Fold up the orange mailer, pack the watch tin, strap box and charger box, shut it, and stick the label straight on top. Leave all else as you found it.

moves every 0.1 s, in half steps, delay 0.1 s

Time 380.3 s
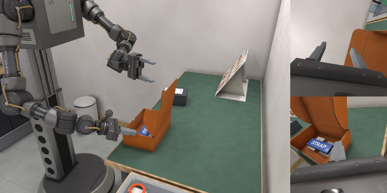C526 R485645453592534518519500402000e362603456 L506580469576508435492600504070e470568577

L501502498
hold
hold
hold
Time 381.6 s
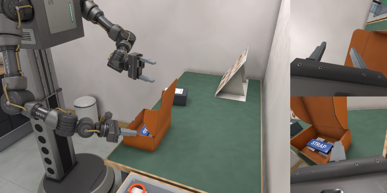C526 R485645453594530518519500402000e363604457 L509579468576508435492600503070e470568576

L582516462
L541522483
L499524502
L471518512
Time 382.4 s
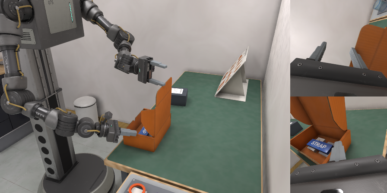C526 R485645453594530518519499402000e363604457 L516582465576507435493600503068e468568574

L459520517
L462524517
L463530516
L467540514
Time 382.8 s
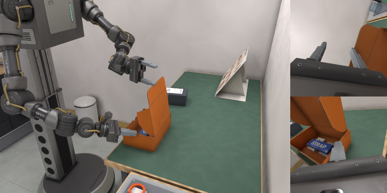C526 R485645453594530518519500402000e363604457 L508583469576507435493600503068e468570577

L472552511
L478564507
L485570505503500503506
L490558502e482518500
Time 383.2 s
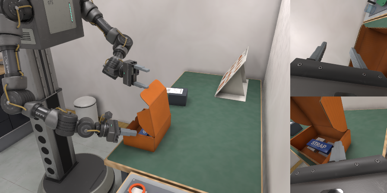C526 R485645453594530518519499402000e364604457 L499591473576507435493600503069e465575578

L492550503503500505506
L494546500507500514500
L497548500512500523504
L498552499517500538500
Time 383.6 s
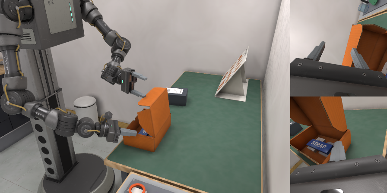C526 R485645453594530518519500402000e363604457 L496600474576512436489599505075e462578578

L498554499522500551500
L496556499524500555500
L493558499525500553493
L487566502522502548500
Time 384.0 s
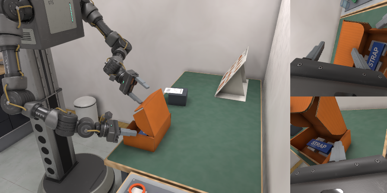C526 R485645453594530518519500402000e363604457 L495610475567544440458589518079e462581583

L483564504519502540500
L489542504512502523500
hold
L505508497
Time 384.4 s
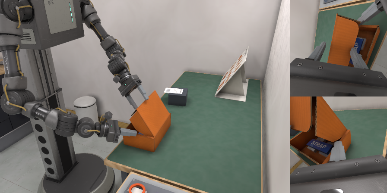C526 R485645453594530518519500402000e363604457 L492621476551567447436571529072e453588582

hold
L504504495500500500500
L504504495
hold
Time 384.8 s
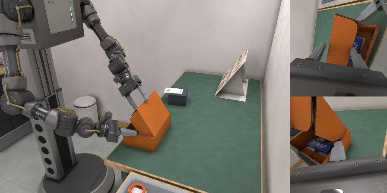C526 R485645453594530518519500402000e363604457 L492621476551568447436571529072e453588582

hold
L505504497500500500492
hold
hold
hold
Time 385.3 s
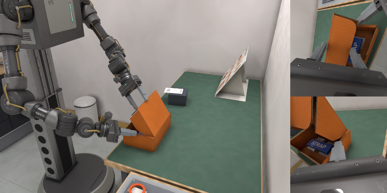C526 R485645453594530518519500402000e363604457 L492621476550568447436571529068e453588582

L505504497500500500491
hold
L505506497
hold
L498516499502500501496
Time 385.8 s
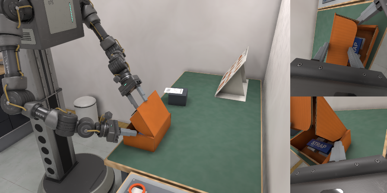C526 R485645453594530518519500402000e363604457 L492621476550568447436571529056e453588582

L489536504
L481552507502500501493
L484554507
L488550505500500497500
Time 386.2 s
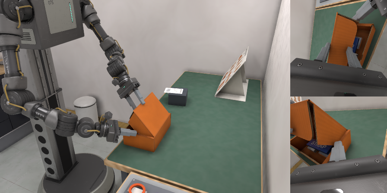C526 R485645453594530518519500402000e363604457 L489625477550568447435570529048e452589583

L492544503498500496500
L496538502497500492496
L497530500495500488500
L496524502493500486495
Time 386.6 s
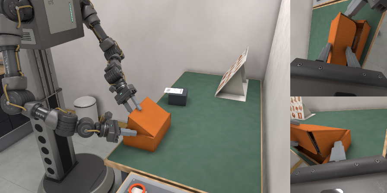C526 R485645453594530518519500402000e363604457 L486634479552566446437573528043e451591585

L496520502493500486500
L496516502498500493492
L496514502503500503500
L494514500508500515497
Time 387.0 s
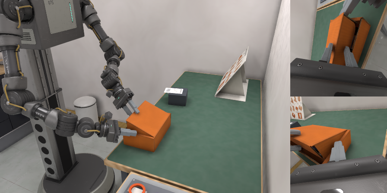C526 R485645453594530518519500402000e363604457 L484638480557559444444579525033e450591586

L494516500512500523500
L494518500512500526504
L493522502510500525500
L492528503509500523513
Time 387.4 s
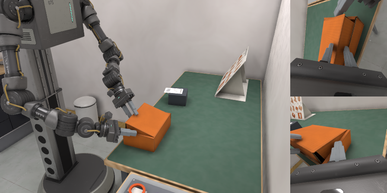C526 R485645453594530518519500402000e363604457 L482640481549570448434568530030e448593586

L492528503509500521500
L493530502508500515504
L494530500507500514500
L497530500505500512503
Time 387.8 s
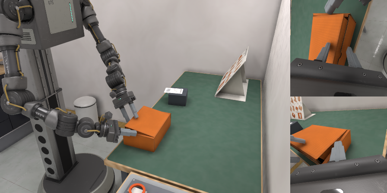C526 R485645453594530518519500402000e363604457 L480645482539579452425557534048e444594583

L496530502505500510500
L499524502503500508500
L501514498503500505500
L503508497
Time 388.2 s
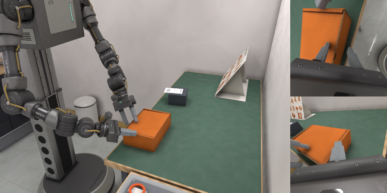C526 R485645453594530518519500402000e363604457 L479651482533583455421551536051e442594581

hold
hold
L488482505
L474454512500500503497
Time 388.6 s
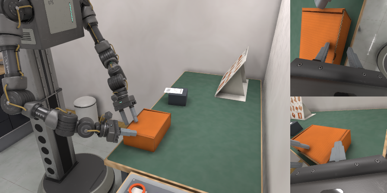C526 R485645453594530518519500402000e363604457 L478651482532584455421550536051e442594581

L479428521497500500500
L493420536496500499493
L522434564493500499500
L547456590489502501497
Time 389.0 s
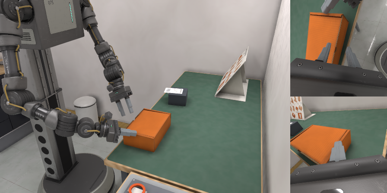C526 R485645453594530518519500402000e363604457 L474637488532583454421550535044e439598587

L562472606487502500500
L565478611486502498497
L563484611487502494500
L560490612488500490497
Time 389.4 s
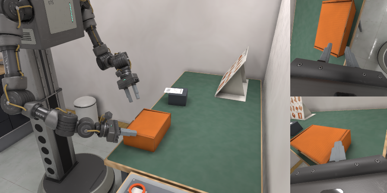C526 R485645453594530518519500402000e363604457 L484630509532578446422554531038e433604601

L558494610487498484500
L558496610488498480497
L558498610490496475500
L558500610489492470500e451500603
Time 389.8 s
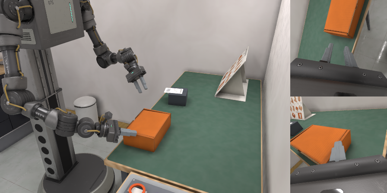C526 R485645453594530518519500402000e363604457 L495627533540569440428564526032e430606622

L558504610492488464500e432502589
L558506610493484459500e426500571
L561508610495480456500e426500550
L565512608496476455497
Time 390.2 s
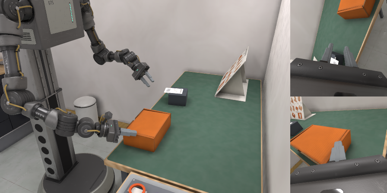C526 R485645453594530518519500402000e363604457 L507627556560553439445582516032e419606641

L573522596499472455500
L573528575501472459500
L546522542501480474500
L520510514501490490500
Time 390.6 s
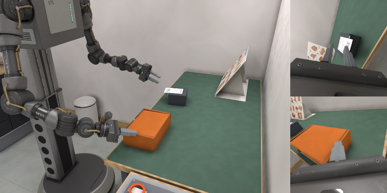C526 R485645453594530518519500402000e363604457 L521630577582529451471595508029e409606643

hold
L502504494
hold
hold
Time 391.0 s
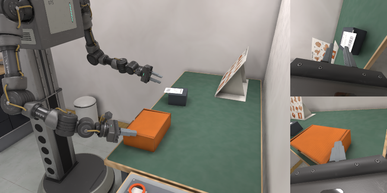C526 R485645453594530518519500402000e363604457 L522631579586525455475597507029e409607641

hold
hold
L506544492
L512580486
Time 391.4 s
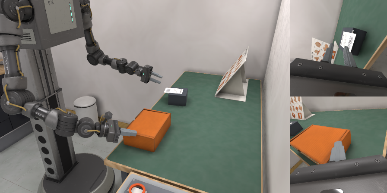C526 R485645453594530518519500402000e363604457 L523632579586525455475597507029e409607641

L520578483500502500500
L531552479
L538530477502500501500
L539512478502500501486
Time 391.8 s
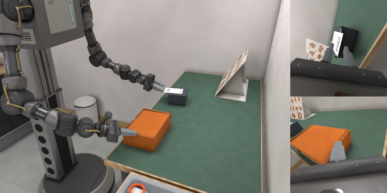C526 R485645453594530518519500402000e363604457 L527646575585524454476597507029e414608635

L526502485
L511498493502500501471
L501498498
L501496498
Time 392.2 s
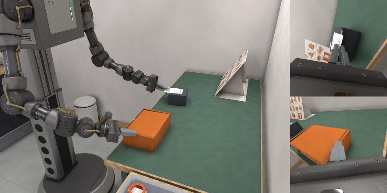C526 R485645453594530518519500402000e363604457 L531646573585525454476597507001e419608632

L501502498
hold
hold
L498478499
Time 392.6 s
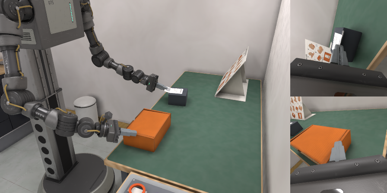C526 R485645453594530518519500402000e363604457 L531645573585525454475597507000e419608632

L497452500
L496440502
L500438500500500500500
L501442498
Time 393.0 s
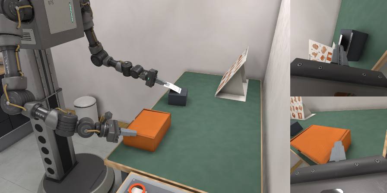C526 R485645453594530518519500402000e363604457 L530635574585525454475597507000e417607635

L500446500e492498509
L501466498e495500503
L503488497
hold
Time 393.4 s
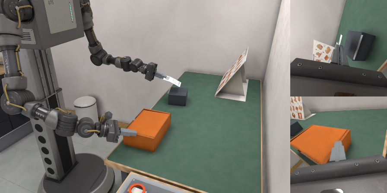C526 R485645453594530518519500402000e363604457 L529626574585525454475597507000e416607638

hold
hold
Le508496512
Le516490524
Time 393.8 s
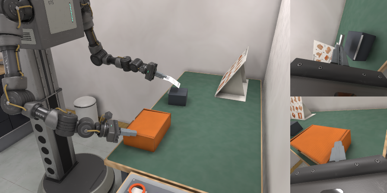C526 R485645453594530518519500402000e363604457 L530626574585525454475597507000e416607638

L504500495e522488529
R497506500 L506468471502506507500e536486523
R497478500499500510500 L508428441505512515500
R505442507497496513500 L504402419509516521500
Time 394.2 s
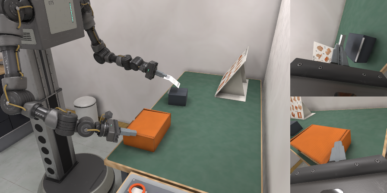C526 R485645453593532518519500402000e363604457 L530621571583528452472596509000e421605643

R517412514492490519500 L493404410512516523500
R538406535484476534500 L486412406513514522500
R557416554477462549500 L480428401512512520500
R571444558476454556500 L475444394512512520500
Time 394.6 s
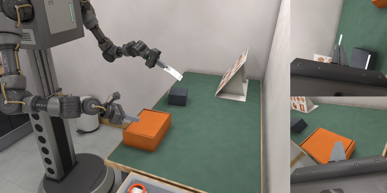C526 R488630457586546524528498404000e367600449 L529603554574543447461590518000e438601637

R578476559480450554500 L468454386512510520500
R557494544487464539500 L457472384510508516500
R523494522494482519500 L447486381507506511500
L435502382
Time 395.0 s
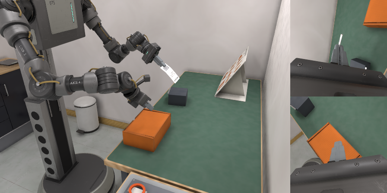C526 R504623469553576537557500418000e404580442 L522594528563557447450582529000e451596616

L430516385
L437532399498500496500
L449546415495500490500
L455554427492498488500
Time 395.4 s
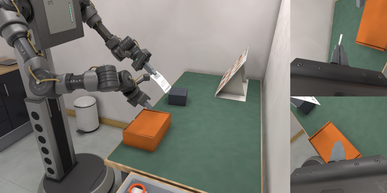C526 R502622469553576537558500418000e406579442 L509596507562557447451582530000e458591607

L454560431489496485500
L446566430489496482500
L446578430485496477500
L448590432482496472500
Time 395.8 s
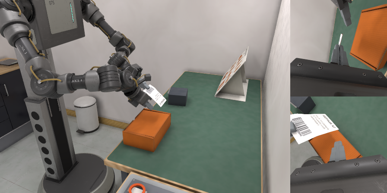C526 R503622469553576537558500418000e406579442 L498611490570545444460589522000e466582598

L458592448484496473500
L469590466488498480500
L483578486493500489500
L491562498
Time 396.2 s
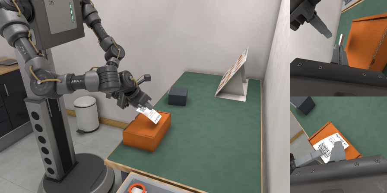C526 R503622469553576537558500418000e406579442 L491629479577526442476596512000e451588580

L493546505
L490536505
L489534507500500500500
L489532504
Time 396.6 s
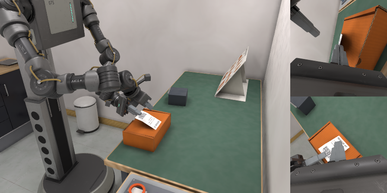C526 R503622469553576537558500418000e406579442 L489638480577525442477597511000e443591577

L490530505
L493528505
L495520503
hold
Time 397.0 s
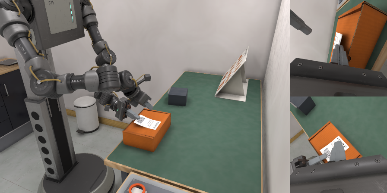C526 R503622469553576537558500418000e406579442 L488644481577525442477597511000e438593575

hold
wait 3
L499500502
L497500503
hold
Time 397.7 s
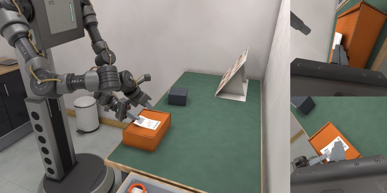C526 R503622469553576537558500418000e406579442 L487645481577525442477597511000e437594574

hold
hold
R514538512
R526578522
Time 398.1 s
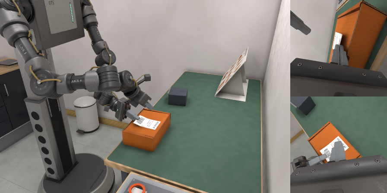C526 R503622469553576537558500418000e406579442 L487645481577525442477597511000e437594575

R526596525499500502500
R520586517
R509564508
R502542501 L500498500500500500510
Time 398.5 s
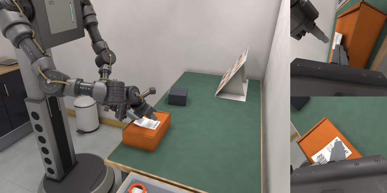C526 R508639473552577537558500419000e410581449 L487645481577525442476597511000e437594575

R500530500 L498494499
R500528500500500500500 L500490500
R499520502 L500492500
L499496502
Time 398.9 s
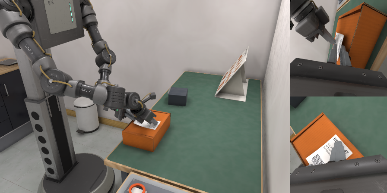C526 R508645473553576537558500418000e411581451 L487643481577525442477597511010e438594575

L484496513
L471484525500500500490
L471442525
L483408514e553482527
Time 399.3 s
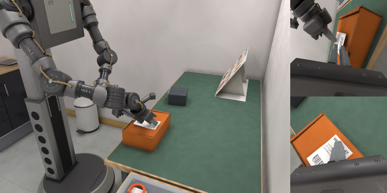C526 R508645473553576537558500418000e411582451 L482640485577525442477597511000e440595579

L496430505e541480511
R499516502 L503474500
R499506502
R499494502
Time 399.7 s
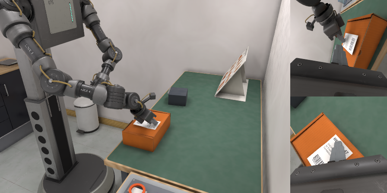C526 R508645473553576537558500418000e411582451 L480628486577525442477597511000e447592583

R499482502
R493474502
R466482515
R440496527
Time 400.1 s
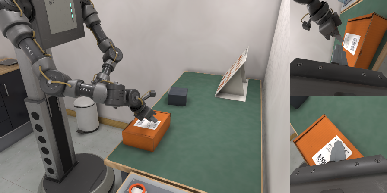C526 R507642474552577537558500418000e410582450 L481629486577525442477597511000e447592583

R451512524
R482522508
R499530502
R502530501
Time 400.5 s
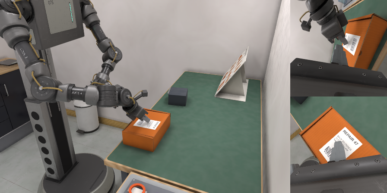C526 R499645477552577537558500418000e401587449 L480628486577525442477597511000e447592583

R502518501
hold
hold
R499516502
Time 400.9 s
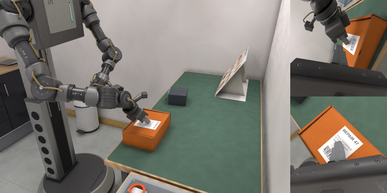C526 R499646477553576537558499418000e401588450 L480628486577525442477597511000e447592583

R499506502
R499494502
R499482502
R495472503
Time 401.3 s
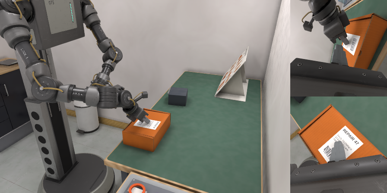C526 R499645477552577537558500418000e401588449 L481629486577525442477597511000e447592583

R466482515
R440498527
R452512522
R481522510
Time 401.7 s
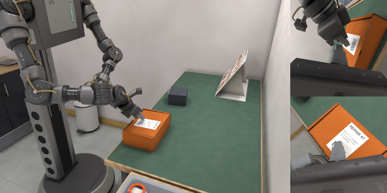C526 R493642480552577537558500418000e395590448 L481629486577525442477597511000e447592583

R500530500
R503530500
R502518501
hold
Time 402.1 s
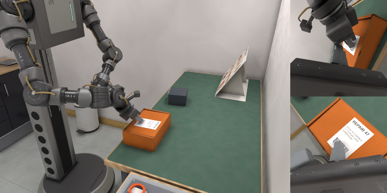C526 R491646481553576538558500419000e392592449 L481628486577525442477597511000e447592583

hold
hold
R499506502
R499494502
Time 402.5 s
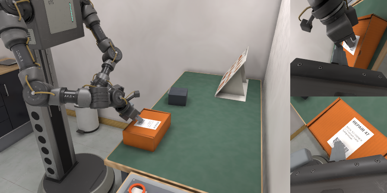C526 R491646481553576538558500419000e392592449 L480628486577525442477597511000e447592583

R500482500
R501472498
R500480500
hold
